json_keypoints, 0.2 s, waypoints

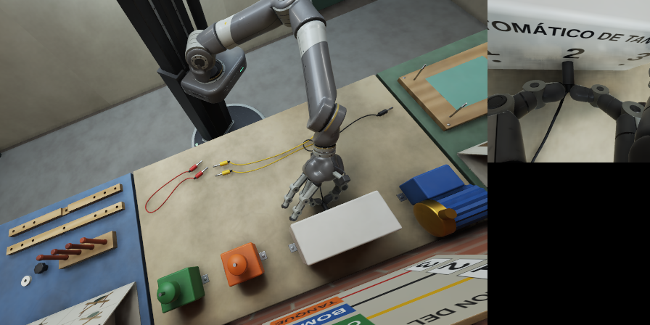R 722 -317 41, 33 -54 -77, -69 -70 20, 6, tips 0 -17 158, 30 111 168, 0 12 158, -30 112 166. Base. Camera 686 -519 761, -33 26 -91, 85 50 -16
{"arm": {"points": [682.7, -252.0, 133.9, 730.6, -308.2, 38.4, 713.0, -326.1, 43.6], "thumb": [0.0, -17.3, 157.6], "index": [30.3, 110.9, 167.6], "middle": [0.0, 11.7, 157.5], "ring": [-30.3, 112.3, 165.8]}, "base": [0.0, 0.0, 0.000]}

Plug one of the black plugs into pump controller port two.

{"arm": {"points": [683.8, -253.4, 133.7, 729.7, -311.9, 39.0, 715.9, -325.8, 43.0], "thumb": [0.0, -12.3, 154.7], "index": [30.3, 107.1, 169.4], "middle": [0.0, 5.6, 155.6], "ring": [-30.3, 110.3, 167.5]}, "base": [0.6, 0.0, -0.001]}
